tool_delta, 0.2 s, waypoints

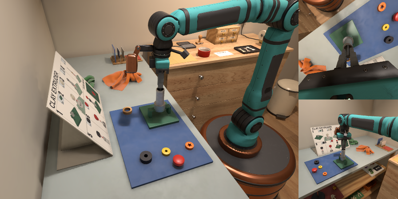R 47 395 666, 0 100 0, 3 0 -100, 13. Camera 578, 0 58 82, 100 -1 0

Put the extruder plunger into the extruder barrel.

R501500500500500500519
